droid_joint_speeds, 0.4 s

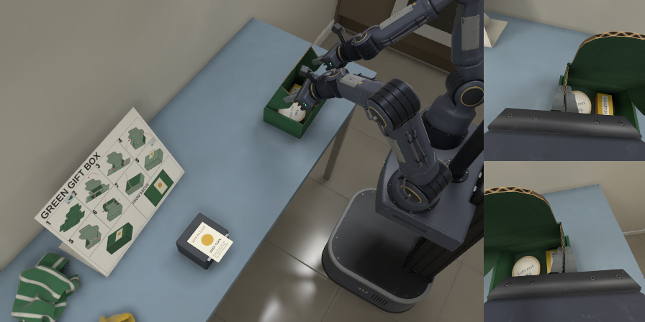R joints -24 28 -4 114 -93 30 102, 547 -109 164, 71 -4 -71, -10 -99 -3, 2. L joints -14 29 11 112 -94 36 100, 549 97 166, 70 4 -71, 8 -100 3, 2. Torso joints 516. Base. Camera 181 983 1284, 28 -45 -85, -85 -53 0

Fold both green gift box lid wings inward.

[0.06, 0.06, 0.03, 0.34, -1.21, 0.23, 1.09, 1.00, 0.02, 0.06, -0.03, 0.34, -1.09, 0.19, 0.97, 1.00, 0.000, 0.000, 0.000, 0.000]
